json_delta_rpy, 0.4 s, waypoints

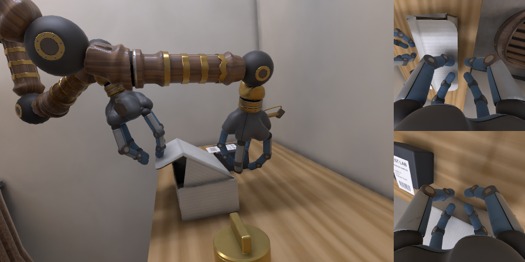R 762 -11 83, -8 36 -93, -50 -82 -28, 40, tips 0 -30 179, 30 0 179, 0 30 179, -29 0 179. L 504 -21 152, 31 1 -95, -63 -74 -22, 40, tips 0 30 179, 29 0 179, 0 -30 179, -30 0 179. Base. Camera 575 -656 319, 10 98 -19, 99 -12 -11

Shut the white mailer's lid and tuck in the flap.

{"right": {"position": {"x": -4.8, "y": 1.1, "z": -4.0}, "rotation": {"roll": 0.2, "pitch": -0.4, "yaw": -0.1}, "grip": 0.21, "thumb": {"thumb_x": 0.0, "thumb_y": -0.7, "thumb_z": 0.2}, "index": {"index_x": -0.2, "index_y": 0.0, "index_z": 0.0}, "middle": {"middle_x": 0.1, "middle_y": -0.1, "middle_z": 0.0}, "ring": {"ring_x": 0.0, "ring_y": 0.0, "ring_z": -0.4}}, "left": {"position": {"x": 0.0, "y": 0.0, "z": -0.5}, "rotation": {"roll": 0.1, "pitch": 0.1, "yaw": 0.0}, "thumb": {"thumb_x": 0.0, "thumb_y": 0.1, "thumb_z": 0.0}, "index": {"index_x": 0.9, "index_y": -0.1, "index_z": 0.1}, "middle": {"middle_x": -0.2, "middle_y": 0.0, "middle_z": 0.2}, "ring": {"ring_x": 0.1, "ring_y": 0.1, "ring_z": 0.0}}, "base": {"forward": 0.7, "left": 0.4, "turn_left": 0.0}}
